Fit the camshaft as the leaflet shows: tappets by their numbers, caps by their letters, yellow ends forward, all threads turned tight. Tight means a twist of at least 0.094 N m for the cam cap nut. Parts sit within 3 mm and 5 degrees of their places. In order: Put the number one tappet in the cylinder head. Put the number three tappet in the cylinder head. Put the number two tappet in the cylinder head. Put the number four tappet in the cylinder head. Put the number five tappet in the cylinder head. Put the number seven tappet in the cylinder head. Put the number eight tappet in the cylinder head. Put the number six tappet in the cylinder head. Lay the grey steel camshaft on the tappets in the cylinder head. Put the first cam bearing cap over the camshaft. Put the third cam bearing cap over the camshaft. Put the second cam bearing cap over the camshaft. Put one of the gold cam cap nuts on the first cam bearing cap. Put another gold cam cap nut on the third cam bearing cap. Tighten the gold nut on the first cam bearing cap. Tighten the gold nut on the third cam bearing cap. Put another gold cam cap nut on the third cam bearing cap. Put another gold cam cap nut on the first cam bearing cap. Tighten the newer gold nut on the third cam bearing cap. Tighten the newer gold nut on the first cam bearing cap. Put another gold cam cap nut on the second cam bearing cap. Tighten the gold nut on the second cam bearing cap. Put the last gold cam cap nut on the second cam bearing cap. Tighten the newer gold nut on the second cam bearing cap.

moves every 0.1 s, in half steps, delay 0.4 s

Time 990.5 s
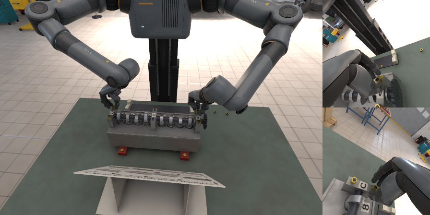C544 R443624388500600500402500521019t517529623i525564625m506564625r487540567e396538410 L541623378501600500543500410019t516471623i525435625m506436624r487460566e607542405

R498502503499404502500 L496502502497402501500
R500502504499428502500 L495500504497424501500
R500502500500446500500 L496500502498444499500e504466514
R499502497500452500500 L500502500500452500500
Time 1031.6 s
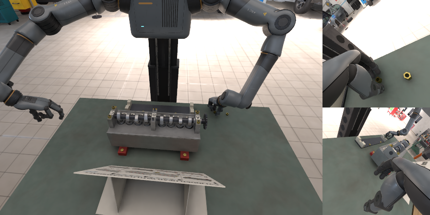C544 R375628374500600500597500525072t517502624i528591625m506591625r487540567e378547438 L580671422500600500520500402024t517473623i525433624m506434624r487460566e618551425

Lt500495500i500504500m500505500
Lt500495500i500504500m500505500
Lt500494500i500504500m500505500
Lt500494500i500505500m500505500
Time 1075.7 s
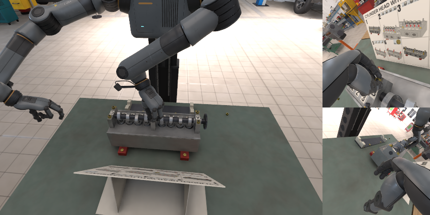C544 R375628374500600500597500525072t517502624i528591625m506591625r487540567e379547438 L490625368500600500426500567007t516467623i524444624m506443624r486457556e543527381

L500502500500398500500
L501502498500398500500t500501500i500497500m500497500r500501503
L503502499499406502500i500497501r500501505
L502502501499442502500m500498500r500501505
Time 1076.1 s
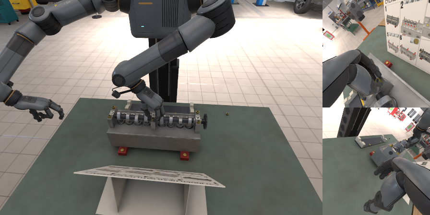C544 R375627374500600500597500525072t517502624i528591625m506591625r487540567e379547438 L490624368500600500404500528012t516469623i525441624m506439624r486457556e541532381

Lt501501500r500501505
Li500499500r500501505
Lr500501504
L500500500500504500500t500498501i500504500m500502500r500501503
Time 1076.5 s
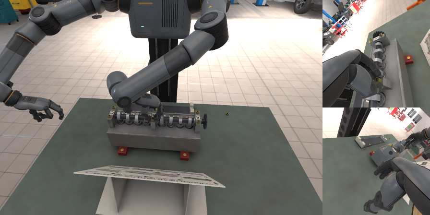C544 R375628374500600500597500525072t517502624i528591625m506591625r487540567e378547438 L490625368500600500409500458017t516470623i525437624m506436624r487458560e540542383

L500500500500516500500t500497501i500505500m500505500
L502500501500526500500t500496500i499506500
L501500503500522500500t500495500i499506500m500505500
L501500503500510500500t500495500i499506500m500505500
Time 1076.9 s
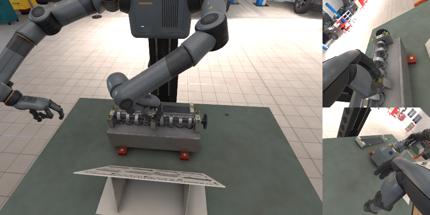C544 R375628374500600500597500525072t517502624i528591625m506591625r487540567e379547438 L490625368500600500410500456019t517471623i525436625m506436624r487459565e540543383

L499500502500506500500t500496500i500501500m500505500
L500500500500508500500t500501500m500503500
L500500500500514500500t501489496i499508497m500504497r500500499
L500500500500524500500t502480492i499514495m500508495r500500497
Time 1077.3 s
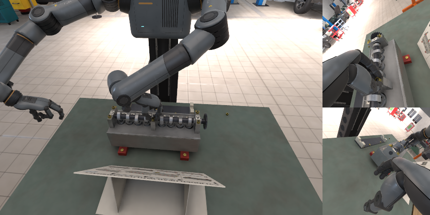C544 R375627374500600500597500525072t517502624i528591625m506591625r487540567e379547438 L490625368500600500405500469008t517467624i524442625m506441625r487460566e540541383

L499500502500556500500t502478491m500508495
L499500502500586500500t502480492r500500497
L499498502500598500500t501479492i499514495m500508496r500500497
L500498500500600500500t500481493m500507497r500500497
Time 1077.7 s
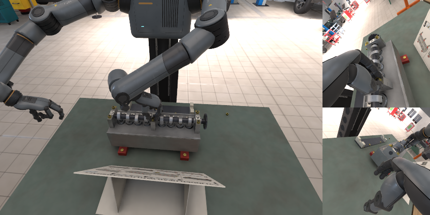C544 R375628374500600500597500525072t517502624i528591625m506591625r487540567e379547438 L490625368500600500403500478005t517465623i524444625m506444624r487460566e540541382

L500500500500602500500t499479492i498518493m500507497r500500497
L500500500500596500500t497476490i498522491m500508496r500500497
L497500501500558500500t496474488i498524490
L498498499500520500500t494474488r500499498
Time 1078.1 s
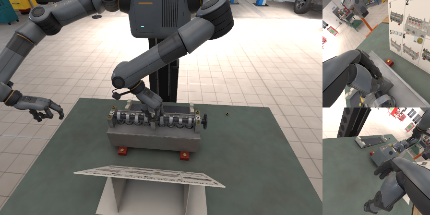C544 R375627374500600500597500525072t517502624i528591625m506591625r487540567e379547438 L490625369500600500413500549003t521463623i525440626m506446623r487460561e541530381

Lt493477490i498522490m500505497
Lt493475488i498524489m500506496r500499499
L499498497502498501500t494481492i499518493m500505497
L499498497502496501500t498493498i499507498m500502499
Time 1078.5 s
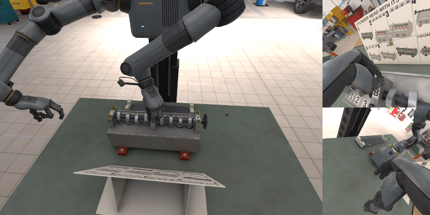C544 R375627374500600500597500525072t517502624i528591625m506591625r487540567e379547438 L490625369500600499443501582002t523462623i525440627m506448623r487460559e544524381

Lt501500500i500499500m500499500
L499498497500494500500t501501500r500501501
Lt500501500i500498500m500498500
L498500499500496500500t500502500i500497500m500498500
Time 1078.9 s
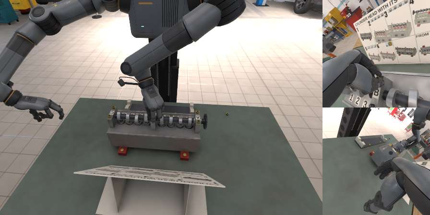C544 R375627374500600500597500525072t517502624i528591625m506591625r487540567e379547438 L490625369500600500444500583003t522463623i525440626m506448623r487459557e544523381

L498498499500496500500t499505499i501494499m500493500r500500501
Lt496509500i501494499m500489501r500500504
Lt495506500i500497499m500489501r500501506
Lt495502500i500500499m500495501r500501506
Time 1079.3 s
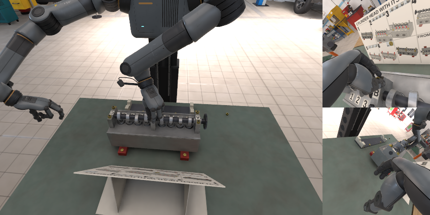C544 R375627374500600500597500525072t517502624i528591625m506591625r487540567e379547438 L490625369500600500442500581007t524465624i525438626m506445623r487459558e544524381

Lt497500500r500500504
L502500501500494500500t498499500i500502499m500502500r500499503
L502498501500466500500t499497500i500503500m500501500r500499501
L503498499500436500500t499499500i500501500m500501500r500500501
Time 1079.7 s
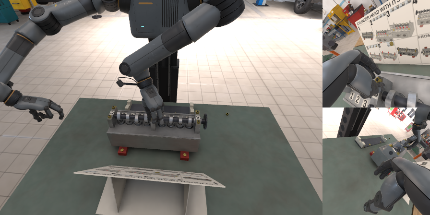C544 R375628374500600500597500525072t517502624i528591625m506591625r487540567e379547438 L489624369500600500441500580022t520472623i525433625m506434624r487460563e544524381

L501500498499424502500t500497500i500501500m500502500
L499502497499422502500t500501500m500501500
L501502498500420500500
L502502501500426500500
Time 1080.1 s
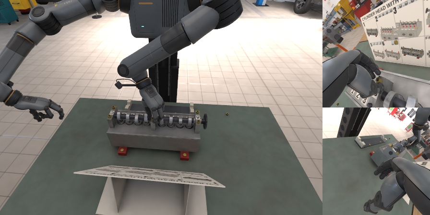C544 R375627374500600500597500525072t517502624i528591625m506591625r487540567e379547438 L490624369500600500427500569019t517470623i525436624m506435624r487460566e543525381

L502502501500456500500
L500500500500486500500
hold
hold
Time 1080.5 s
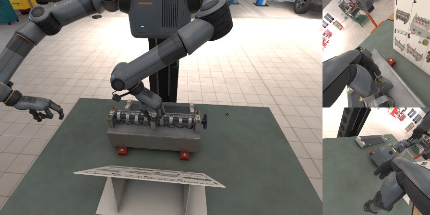C544 R375628374500600500597500525072t517502624i528591625m506591625r487540567e378547438 L490624368500600500401500515018t517471623i525436624m506436624r487460567e540534381

L502500501500502500500t500498500i500502500m500502500
L503500499500504500500t500496500i500504500m500505500
L501500498500504500500i500504500
L500500500500504500500t500496500i500504500m500505500
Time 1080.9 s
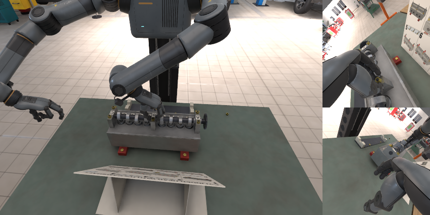C544 R375628374500600500597500525072t517502624i528591625m506591625r487540567e379547438 L490625368500600500400500502019t517471623i525436624m506436624r487460567e539537382

L499500502500506500500t500496500i500504500m500505500
L499500502500508500500i500504500m500505500
L500500500500514500500t500502500m500501500
L500500500500526500500t501491497i500505498m500504498r500500499
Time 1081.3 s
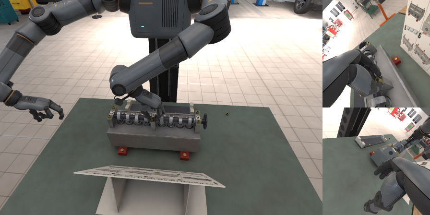C544 R375628374500600500597500525072t517502624i528591625m506591625r487540567e379547438 L490625368500600500400500505010t517467623i525440624m506441624r487460567e539537382

L500500500500556500500t502479492i499510496m500509495r500500497
L499500502500588500500t502478492m500509495
L501498503500602500500t501481493r500500497
L502498501500598500500r500500497
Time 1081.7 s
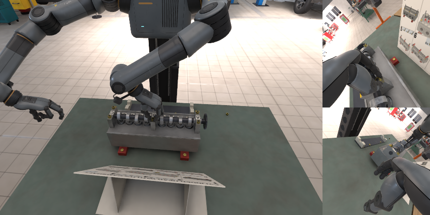C544 R375628374500600500597500525072t517502624i528591625m506591625r487540567e379547438 L490625368500600500401500517006t517466623i524443625m506444625r487460567e539535382

L500498500500560500500t497483493i499511495r500500497
L499500497500520500500t496481492i499513494r500500497
L499500497t496479491i499515494r500500497
Lt497476490i499516494m500507496
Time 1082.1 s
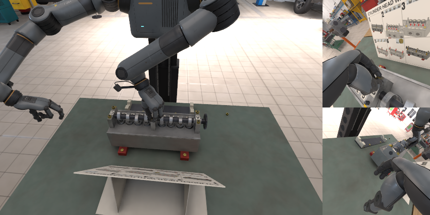C544 R375627374501600500597500525072t517502624i528591625m506591625r487540567e379547438 L490625369500600500436500577003t521463623i525441625m506446623r487460563e544525381

Lt498481492i499512496m500506497
Lt504494498i500504499m500502499r500500501
L499498497500496500500t505501500i500499500m500499500
Lt505502500m500498500
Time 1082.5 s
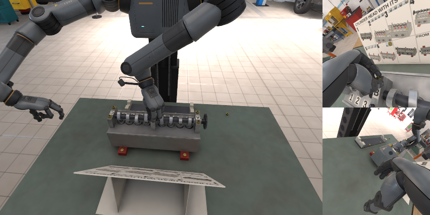C544 R375627374500600500597500525072t517502624i528591625m506591625r487540567e379547438 L490625369500600500444500583003t518463623i525441624m506447623r487460559e544523381

L497498498502494501500t503501500i500498500m500497500
L498498499t502501500i500498500m500497500
L500500500500496500500t500504500i500495500m500493500r500500501
Lt498506500i500497500m500491501r500500504
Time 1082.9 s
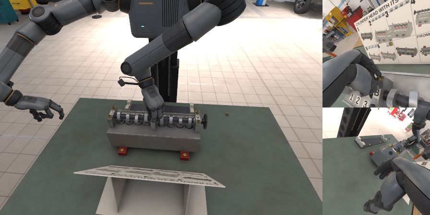C544 R375627374500600500597500525072t517502624i528591625m506591625r487540567e379547438 L490625369500600499443501582007t519466623i525439625m506446623r487460560e544523381

Lt497504500i500498500r500500505
Lr500500505
hold
L502496501t499503501i500497500m500498501
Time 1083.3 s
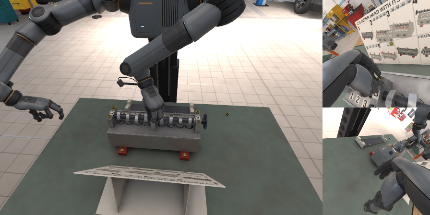C544 R375628374500600500597500525072t517502624i528591625m506591625r487540567e379547438 L490624369500600500441500581016t520470623i525435625m506438623r487460561e544523381

L503474502500496500500r500500501
L513454505500492500500m500498500
L548456521500482500500
L582472539500472500500
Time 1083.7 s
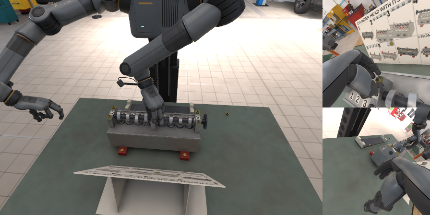C544 R375628374500600500597500525072t517502624i528591625m506591625r487540567e379547438 L490624369500600500441500580020t518472623i525435625m506435624r487460566e544523381

L602490547500468500500
L611506552500466500500
L613516553501464498500
L609522551501464498500
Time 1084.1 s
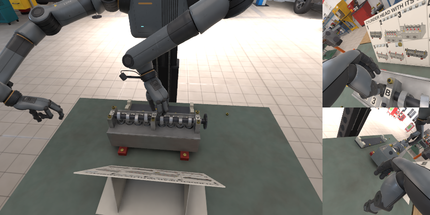C544 R375628374501600500597499525072t517502624i528591625m506591625r487540567e379547438 L497616372500600500433500574025t517474624i525432625m506432624r487460567e549518380

L608524553501464498500
L608524553501466498500
L609526551501466498500
L609526551500466500500
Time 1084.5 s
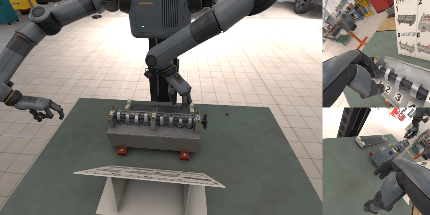C544 R375628374501600500597500525072t517502624i528591625m506591625r487540567e379547438 L524619384500600499414500551026t517474624i525432625m506432624r487460567e568517382

L607524552500466500500
L607524552501466498500
L607528552501466498500
L603534550500466500500
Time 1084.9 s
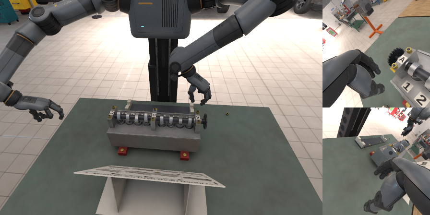C544 R375628374501600500597499525072t517502624i528591625m506591625r487540567e379547438 L548624395500600499404500528026t517474624i525432625m506432624r487460567e586519388

L600546547500464500500e577520574
L595558544501464498500e571538577
L585574541501466498500e542544551
L569586532500468500500
